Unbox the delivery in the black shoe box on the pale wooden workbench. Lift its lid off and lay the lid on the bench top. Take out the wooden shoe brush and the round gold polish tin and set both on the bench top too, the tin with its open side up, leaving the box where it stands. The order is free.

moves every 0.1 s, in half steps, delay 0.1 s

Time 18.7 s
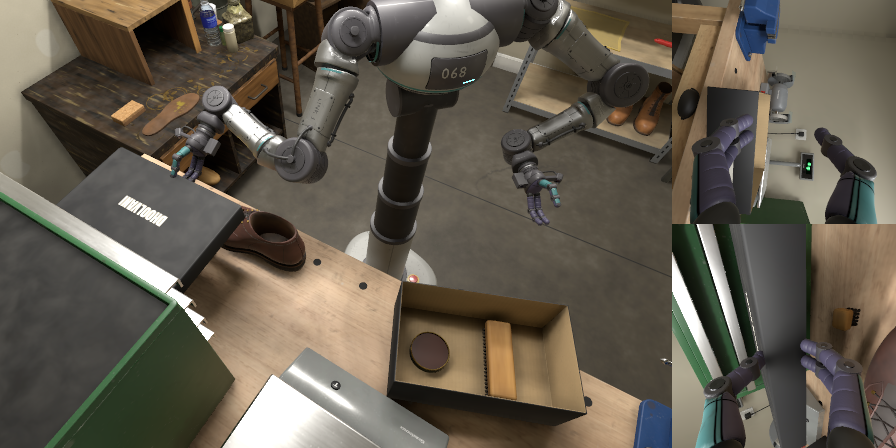C555 R423657390454541421520591535027t500481596i508519597m492519597e486646390 L610662369514505401501400495050t500531596i508469597m492470597e649630427

R413482548507500497500e431504590
R414482550509500496500e435490593
R414480550509500495500e435474595
R414480550507500495500e435454593
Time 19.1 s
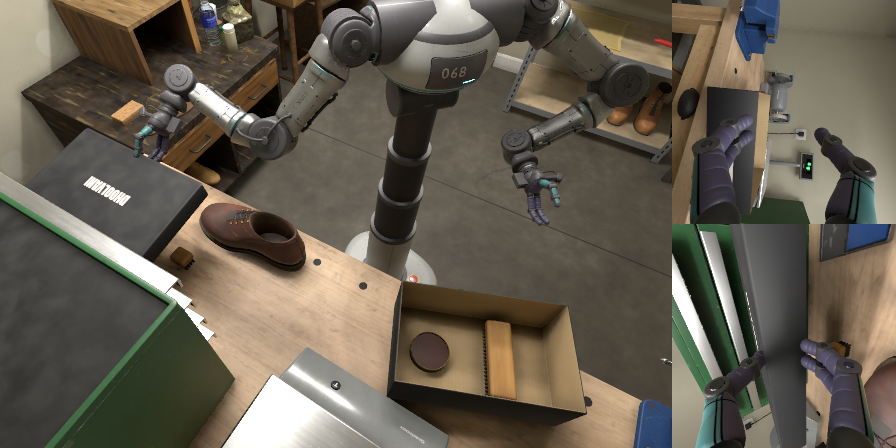C555 R404653400456547423523588541027t500481596i508519597m492519597e471647410 L610662369514505401501400495050t500531596i508469597m492470597e649630427

R421482547507502497500e442442584
R452488527e466458551
R486496508502500499500
hold
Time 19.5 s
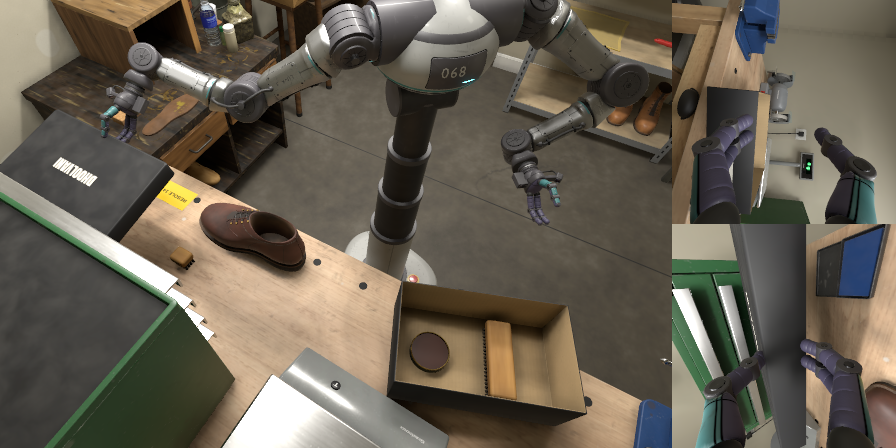C555 R388649409457552426526586545027t500481596i508519597m492519597e459637427 L610662370514505401501400495050t500531596i508469597m492470597e649630427

hold
R501502502
hold
R501504502 L500502500
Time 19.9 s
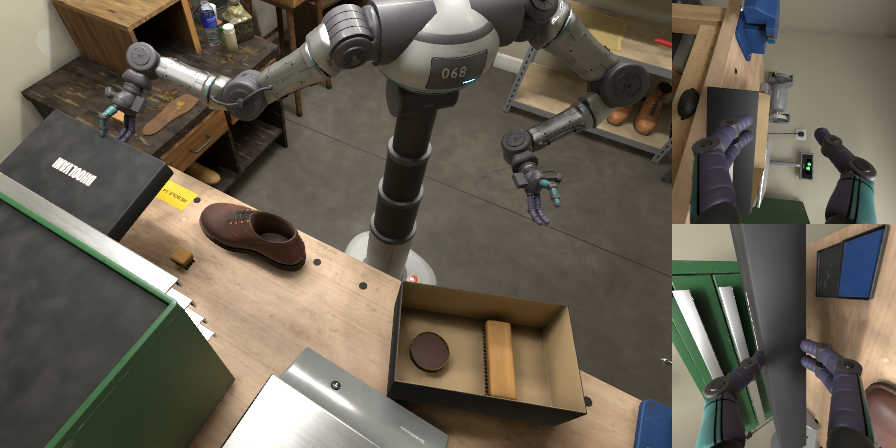C555 R388649409457552426526585545027t500481596i508519597m492519597e459637427 L610662369514505401501400495050t500531596i508469597m492470597e649630427

R500512500e500512500 L500512500e500512500
R500526500e499528498 L500528500e502528499
R500538500e499540498 L500540500e500538500
R500548500e500544500 L500548500e497544499
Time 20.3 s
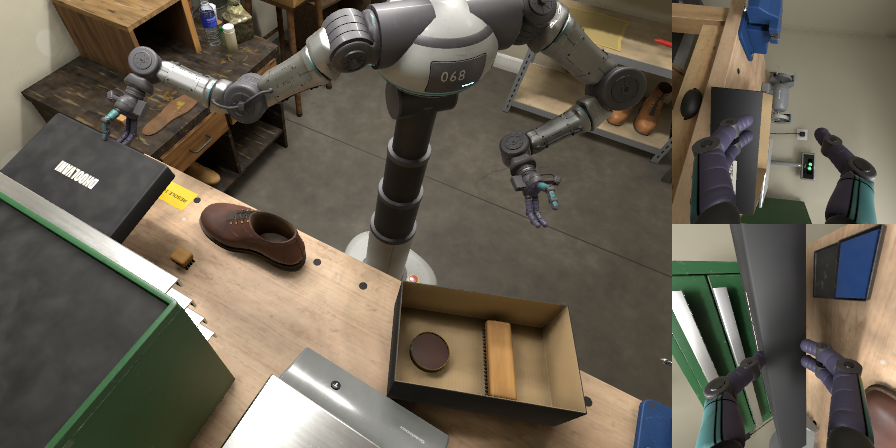C555 R388652409457552426526585545027t500481596i508519597m492519597e459640427 L610665369514505401501400495050t500531596i508469597m492470597e649633427

R500552500e503544501 L500550500e497546499
R499546498t500523491i500475488m500475488e500542500 L500544500e500542500
R499538498e500540500 L500540500e501540502
R499538498e500538500 L500538500e501538502
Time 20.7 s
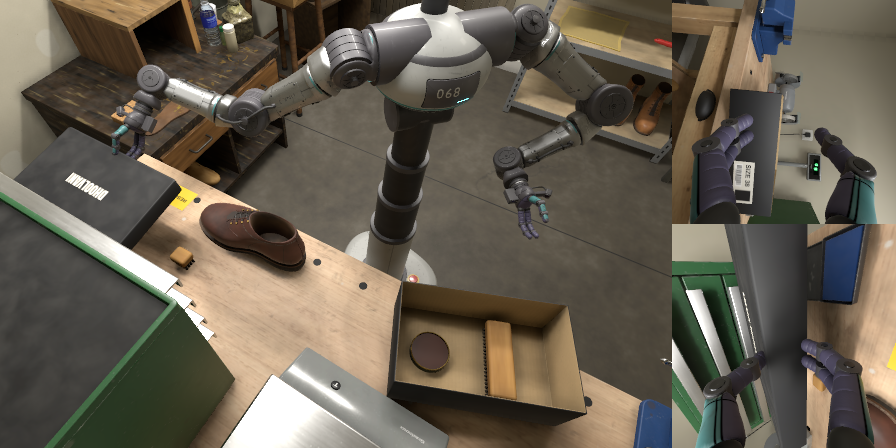C555 R388663409457552426526586545026t500482595i508519597m492519597e459650427 L610676369514505401501400495050t500531596i508469597m492470597e648643427

R500538500e500538500 L500536500e500536500
R500536500t500526489i500477490m500477489e500538500 L500536500e502536499
R500538500e500538500 L500540500e500538500
R500538500e499538498 L500538500e500538500
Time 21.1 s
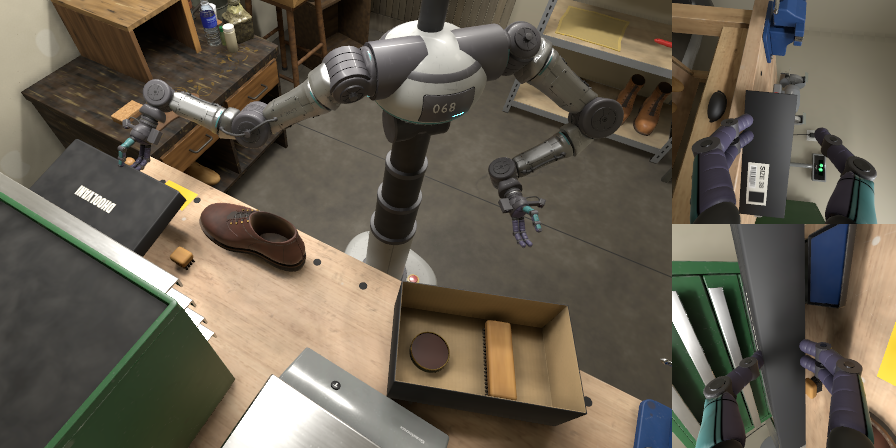C555 R388672409457552426526585545027t500480596i508518597m492518597e459658427 L610684369514505401501400495050t500531596i508469597m492470597e648652427

R499538498e499538498 L500536500e503538501
R499530498e497538499 L500530500e503536503
R499520498e497528499 L500518500e505526502
hold
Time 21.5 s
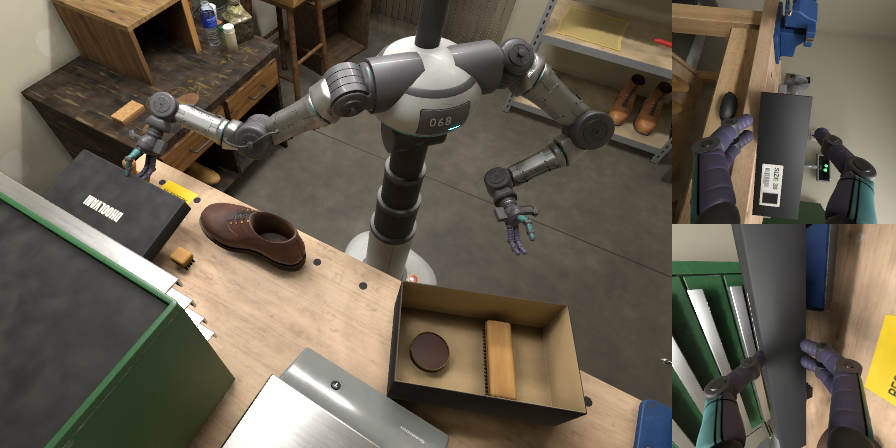C555 R388680409457552426526586545027t500481596i508519597m492519597e459667427 L610692370514505401501400495050t500531596i508469597m492470597e648660427

hold
hold
R500500500
hold
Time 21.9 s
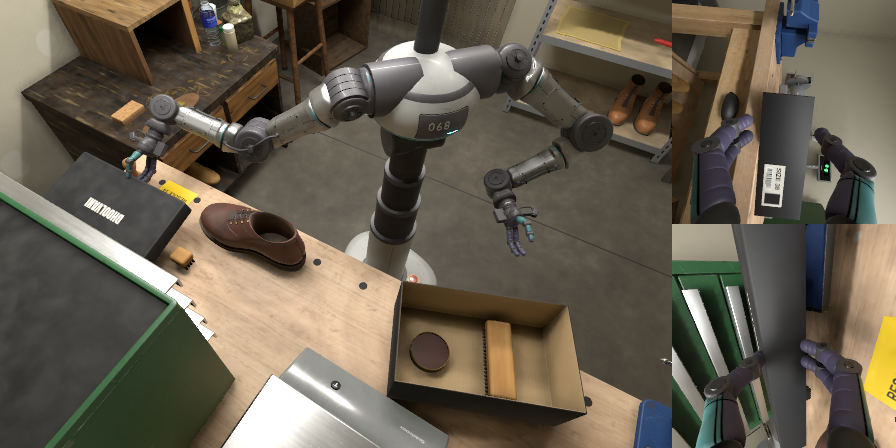C555 R388680409458552426526585545027t500481596i508519597m492519597e459668427 L610693369514505401501400495050t500531596i508469597m492470597e649661427

R499506496
R496520489498500501500
R494530483496502501500
R493534481494502502500
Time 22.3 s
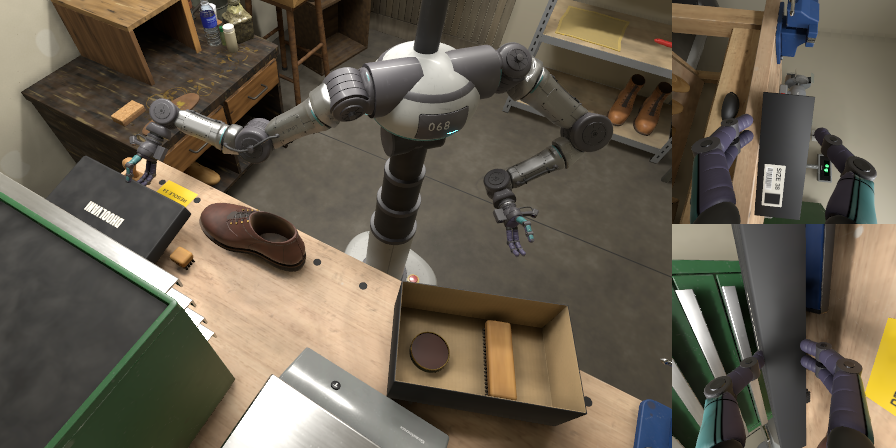C555 R387683407457551426526586544027t500481596i508519597m492519597e459668426 L610693369514505401501400495050t500531596i508469597m492470597e649662427

R494534485494500502500
R497532493493500505500
R499530496493500505500
R500530500493500505500
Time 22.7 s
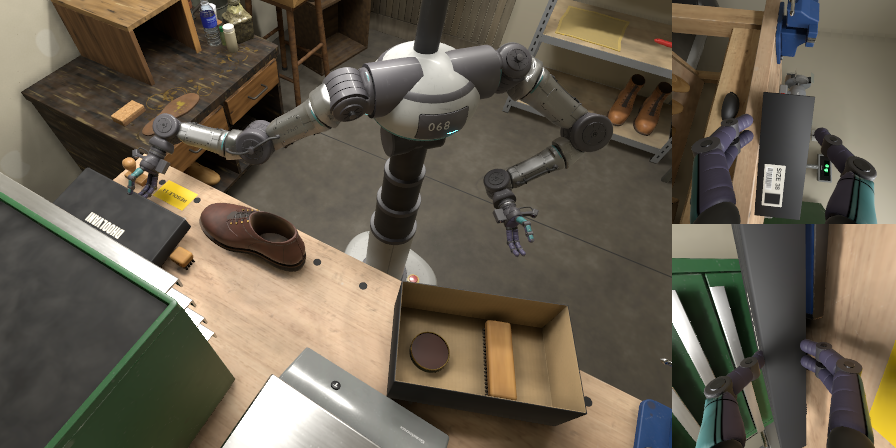C555 R386691405456547424524588540027t500481596i508519597m492519597e459669426 L610693369514505401501400495050t500531596i508469597m492470597e649662427

R501530502493500505500
R501530504493502505500
R501524502493502503500
R500512500496500501500
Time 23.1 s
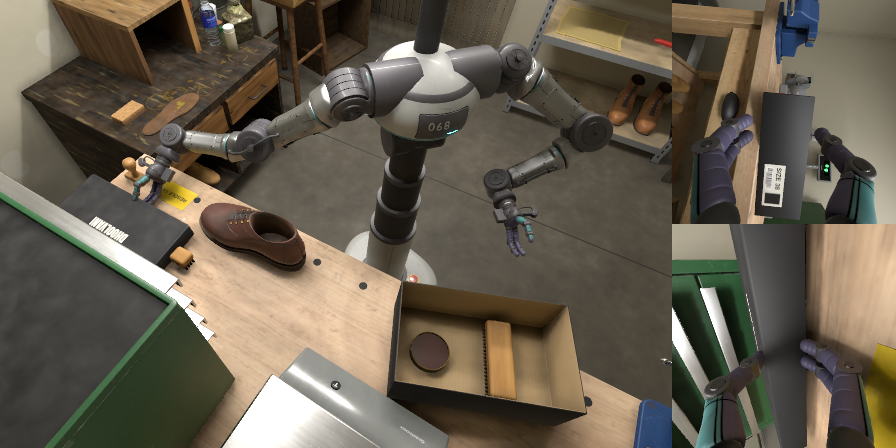C555 R386697405454541422521591535027t500481596i508519597m492519597e460669427 L610693369514505401501400495050t500531596i508469597m492470597e649662427

R500502500
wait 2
Rt500515495i500485494m500484494
Rt500503499i500497499m500497499
Rt500499500i500501500m500501500
hold
Rt500499500i500501500m500501500
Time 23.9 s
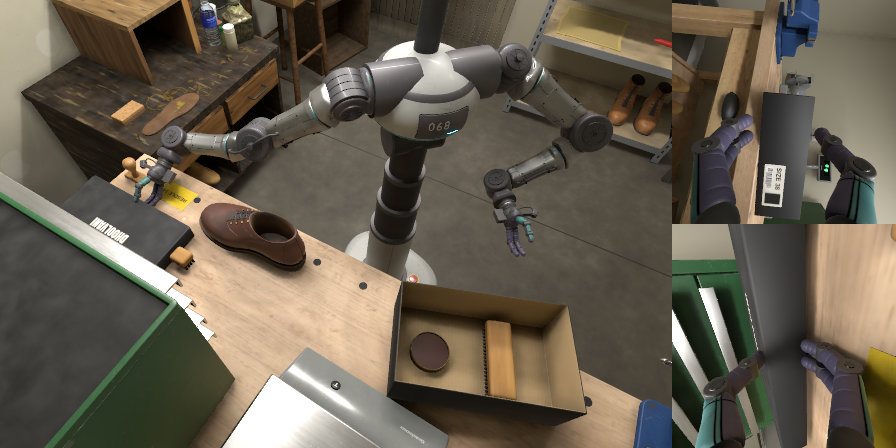C555 R386698405454540421520592534029t500480596i508519597m492520597e459669428 L610693369514505401501400495050t500531596i508469597m492470597e649662427

Rt500498500i500503500m500502500
Rt500494500i500506500m500505500
Ri500505500m500505500
hold
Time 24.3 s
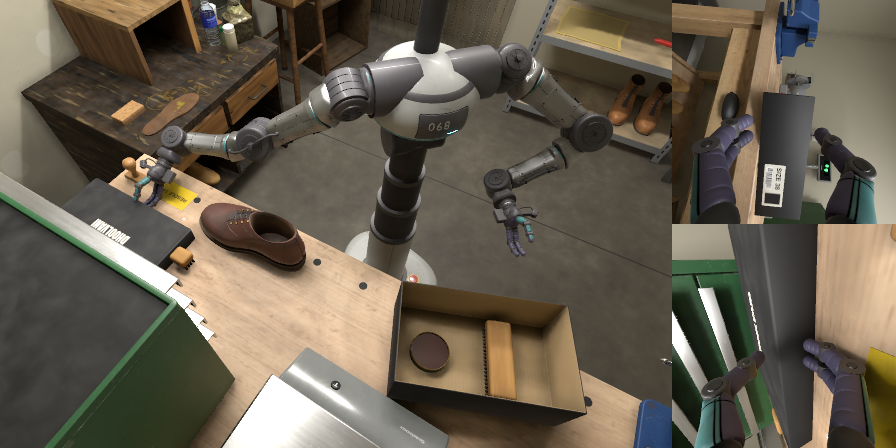C555 R386698405454540421521592535033t500478596i508522597m492522597e459669428 L610693369514505401501400495050t500531596i508469597m492470597e649662427

hold
R501500504i500503500
R508494514m500503500
R512490521
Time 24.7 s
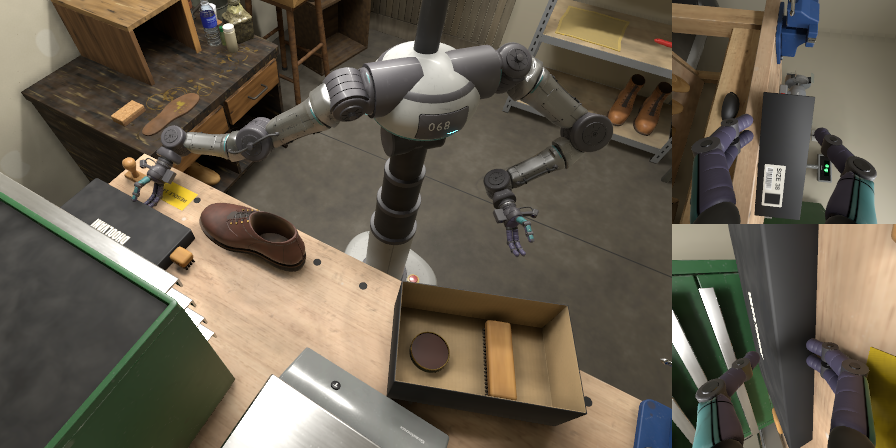C555 R386698405454540421521591535039t500474596i508524597m492524597e459669428 L610693369514505401501400495050t500531596i508469597m492470597e649662427

R515490522i500501500m500501500 L500500500
R513490518
R506494511i500499500
hold
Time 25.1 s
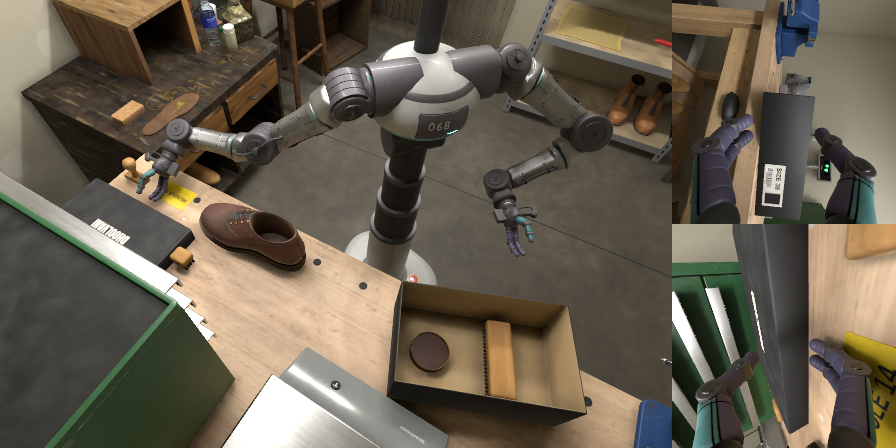C555 R389696410454540421521591535041t500474596i508526597m492526597e462673428 L610693369514505401501400495050t500531596i508469597m492470597e649662427

hold
hold
R500494500 L500494500
R500482500e500482500 L500482500e500482500
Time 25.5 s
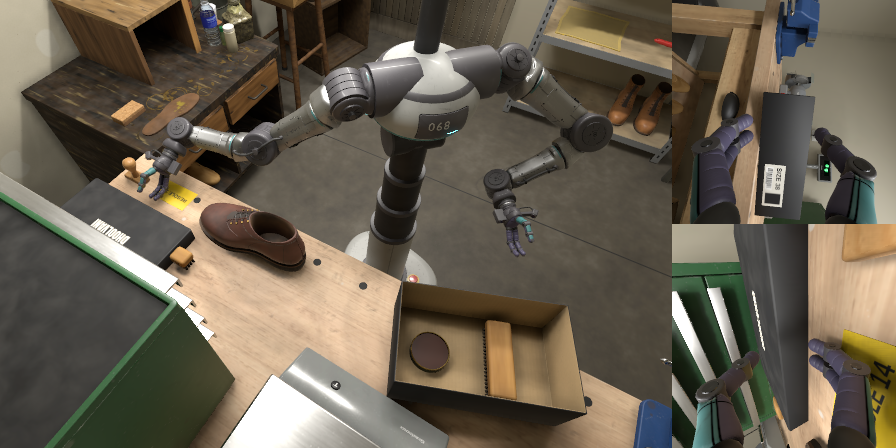C555 R389696410454540421521591535041t500474596i508525597m492526597e462673428 L610693369514505401501400495050t500531596i508469597m492470597e649662427

R500470500e500464500 L500470500e500466500
R501458502e500458500 L500458500e500458500
R501448502e501460497 L500450500e503454501
R502450499e501460497 L500450500e503454501
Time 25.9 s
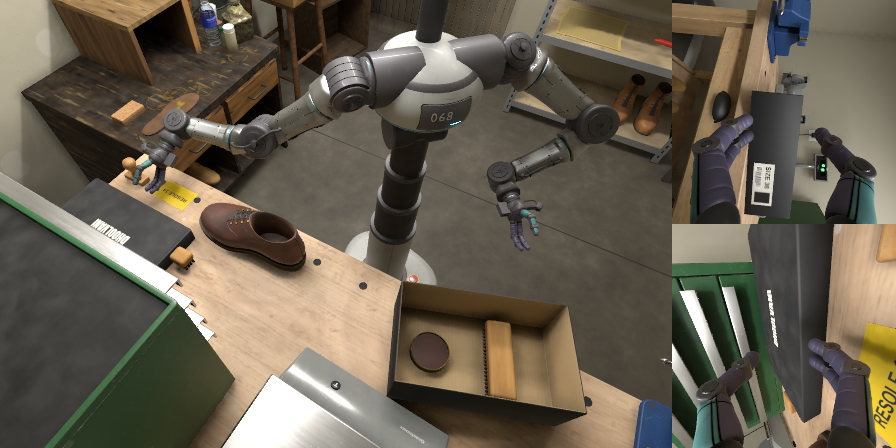C555 R389688410454540421521591535041t500474596i508525597m492526597e462667428 L610685369514505401501400495050t500531596i508469597m492470597e649655427

R501454497e500458500 L501454502e503456501
R500458500e500458500 L501458502e500458500
R500460500e498458501 L500460500e500460500
R500458500e500458500 L500458500e500458500
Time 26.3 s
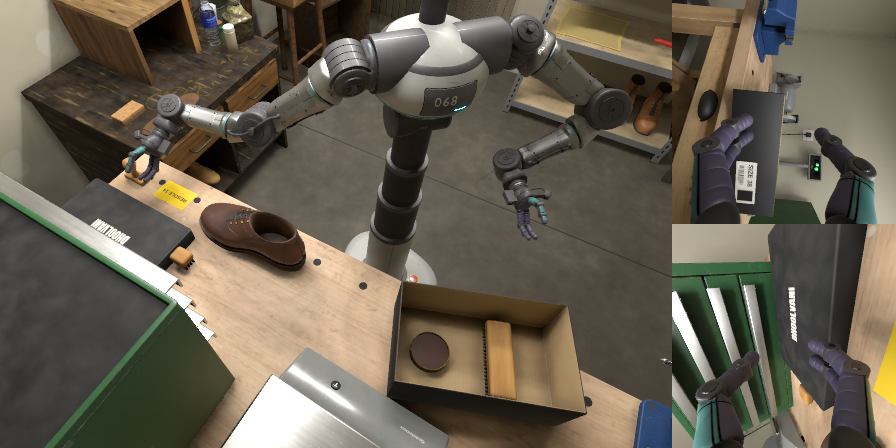C555 R389677410454540421521591535041t500474596i508525597m492526597e462657428 L610675370514505401501400495050t500531596i508469597m492470597e649645427

R500458500e500458500 L500458500e500456500
R500460500e500458500 L500458500e500458500
R500458500e500458500 L500458500e500458500
R500458500e500458500 L500460500e500458500
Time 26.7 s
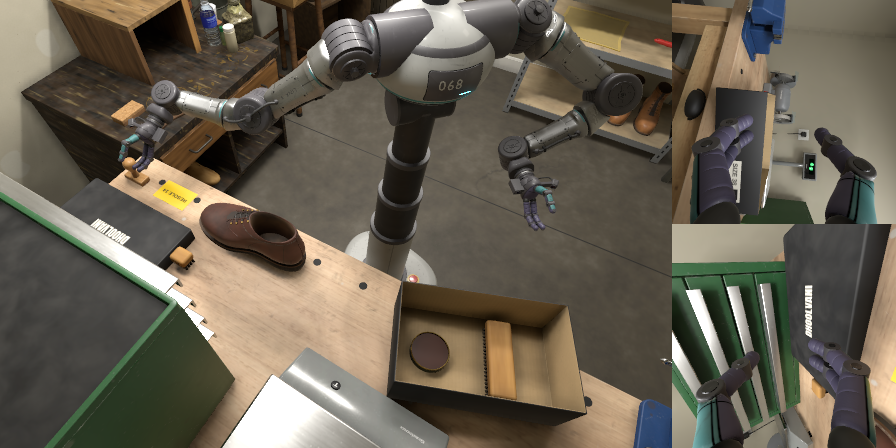C555 R389668410454540421521591535041t500474596i508525597m492526597e462648428 L610665369514505401501400495050t500531596i508469597m492470597e649636427

R500466500e499458503 L500466500e497462499
R500480500e499466503 L500480500e497474499
hold
R501498502 L500498500
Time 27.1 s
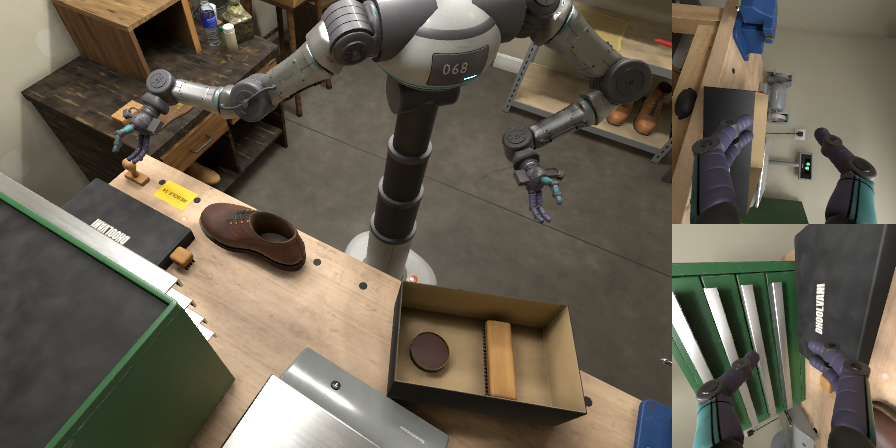C555 R389662410454540421521592535041t500474596i508525597m492526597e462639428 L610660369514505401501400495050t500531596i508469597m492470597e649628427

hold
hold
hold
R521494481499508503500t500498500i500503500m500502500
R543490462497518503500t500494500i500506500m500505500
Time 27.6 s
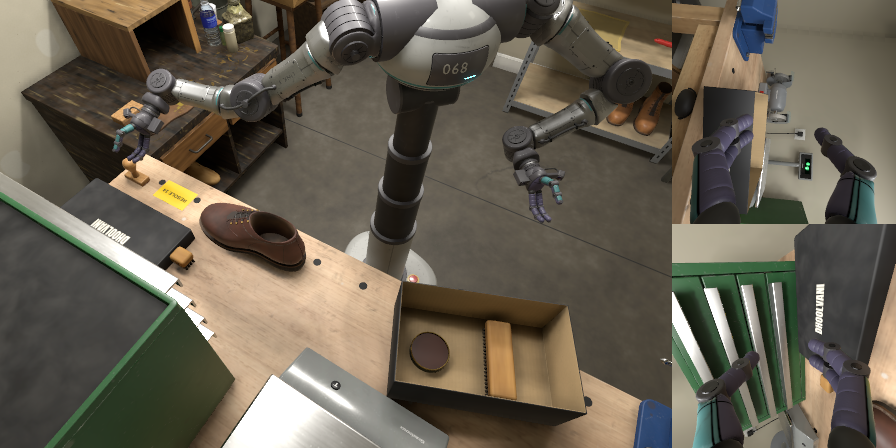C555 R389662410454540421521591535041t500474596i508525597m492526597e462639428 L610660369514505401501400495050t500531596i508469597m492470597e649628427

R554488452496520506500t500491500i500509500m500509500
R562486444497524508500t500489500i500511500m500511500
R572482435495530508500t500489500i500512500m500512500
R580478429493532509500t500488500i500512500m500512500
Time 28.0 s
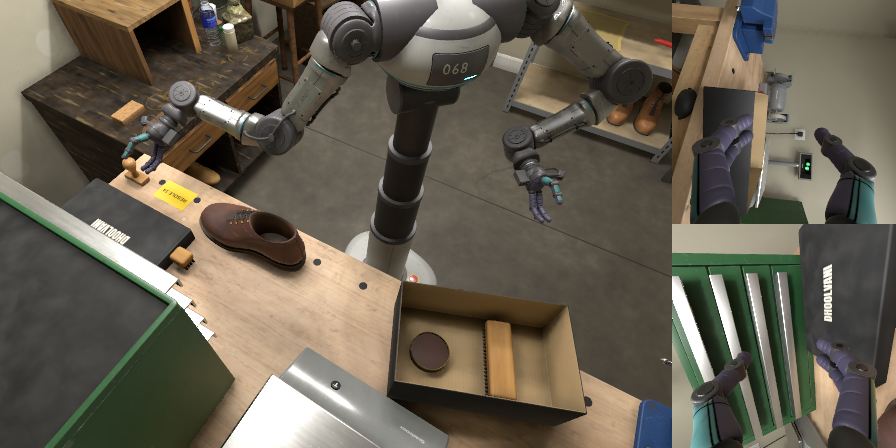C555 R400660400440537429522593529057t500465596i508534597m492534597e478651412 L610659369514505401501400495050t500531596i508469597m492470597e649628427

R582478428493534509500t500488500i500511500m500511500
R580478429493534509500i500508500m500508500
R580478429493532509500
R581480431496530506500i500501500m500501500
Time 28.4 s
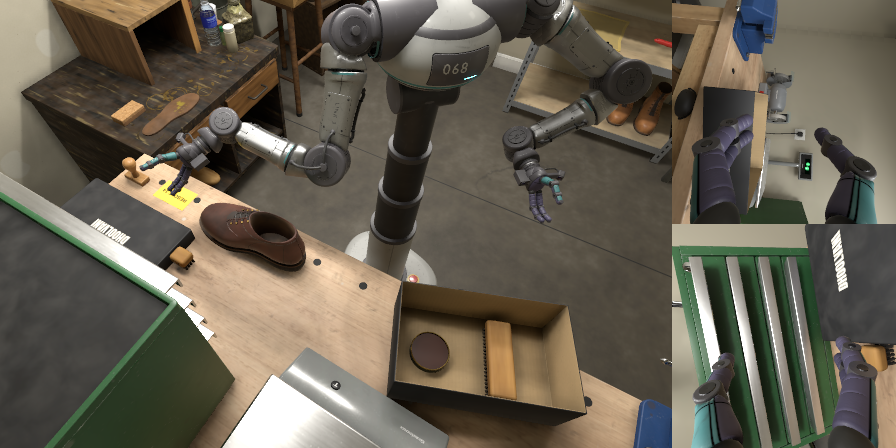C555 R418656385422529445522596518083t500451596i508548597m492548597e504651391 L610660369514505401501400495050t500531596i508469597m492470597e649628427

R582478435496526501500
R585476436499522498500e602398453
R586474440502518493500e590380462
R586474444502514489500e575374478
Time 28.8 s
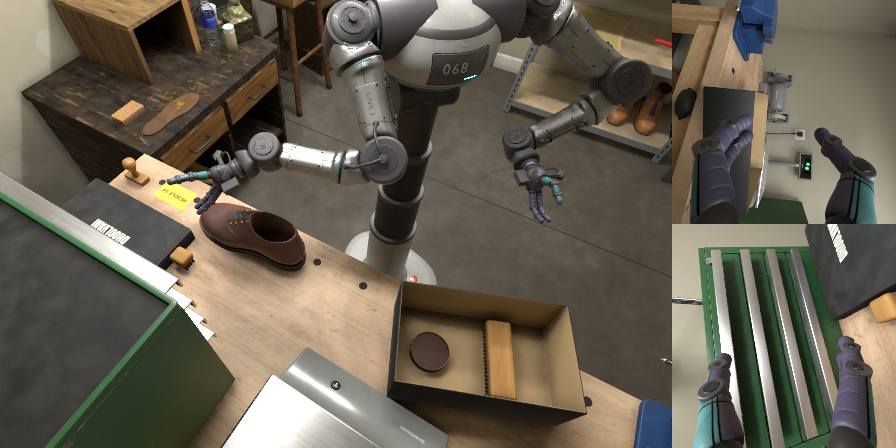C555 R437651370412526461523597512083t500450596i508549597m492549597e529633378 L610659369514505401501400495050t500531596i508469597m492470597e649628427

R587472446503510486500e562370494
R584470451506506481500e539354500 Le500500500
R582470456507502478500e514346510
R579472460508498476500e500362522
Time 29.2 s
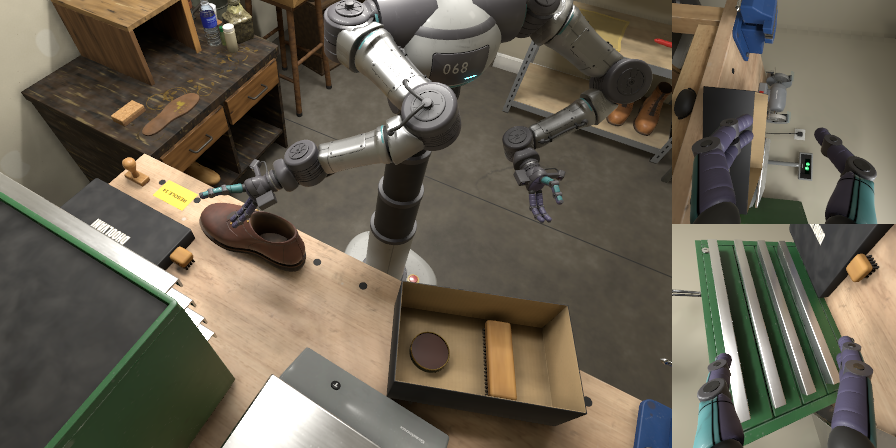C555 R456645358412537470535593512083t500450596i508549597m492549597e543604376 L610660369514505401501400495050t500531596i508469597m492470597e649628427

R573472466510494475500e494388530
R568472470508494476500e494412534
R562476472509494478500e489426532
R558478474509492478500e463422527
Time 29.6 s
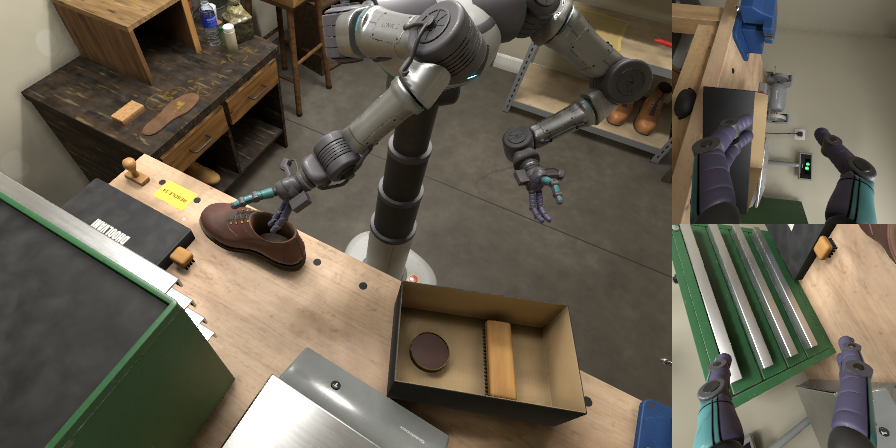C555 R473640350422554470551584518083t500450596i508549597m492549597e542578382 L610659369514505401501400495050t500531596i508469597m492470597e649628427

R557478476507494478500e434416523
R567476473508494476500
R579470466511492468500
R588466462513490465500
